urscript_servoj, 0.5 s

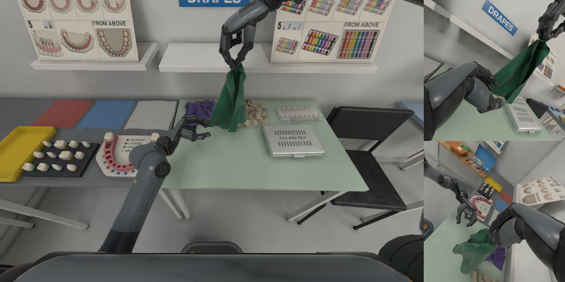R joints 109 63 -83 89 138 -69 -38, 572 -65 1213, -1 -1 -100, 9 100 -1, 0, tips 17 42 122, 24 56 124, 6 55 123, -14 43 57. L joints -11 14 -22 133 34 -39 52, 497 23 1012, 20 -94 -29, -98 -17 -13, 30, tips 17 -24 123, 26 -71 124, 6 -70 124, -13 -40 66. Torso joints 672. Base. Head 0 52. Camera 125 0 1420, 61 0 -79, 0 -100 0
servoj([1.9063, 1.1063, -1.4458, 1.5578, 2.4061, -1.2001, -0.6663]) # right
rq_move(255) # right
set_thumb([0.017, 0.042, 0.122]) # right
set_index([0.024, 0.056, 0.124]) # right
set_middle([0.006, 0.055, 0.123]) # right
set_ring([-0.014, 0.043, 0.057]) # right
servoj([-0.1996, 0.2368, -0.3903, 2.3204, 0.5933, -0.6749, 0.8993]) # left
rq_move(177) # left
set_thumb([0.017, -0.024, 0.123]) # left
set_index([0.026, -0.071, 0.124]) # left
set_middle([0.006, -0.070, 0.124]) # left
set_ring([-0.013, -0.040, 0.066]) # left
set_torso([0.672])
set_base([0.000, 0.000, 0.0000])
set_head([0.0010, 0.9088])

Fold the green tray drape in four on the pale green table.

servoj([1.9067, 1.1053, -1.4460, 1.5572, 2.4052, -1.1986, -0.6657]) # right
set_thumb([0.019, 0.051, 0.118]) # right
set_index([0.023, 0.050, 0.122]) # right
set_middle([0.006, 0.051, 0.121]) # right
set_ring([-0.013, 0.042, 0.057]) # right
servoj([-0.3015, 0.0263, -0.5519, 2.2747, 0.1882, -0.5869, 1.1782]) # left
rq_move(175) # left
set_index([0.026, -0.070, 0.125]) # left
set_middle([0.006, -0.071, 0.125]) # left
set_base([0.000, 0.000, 0.0003])
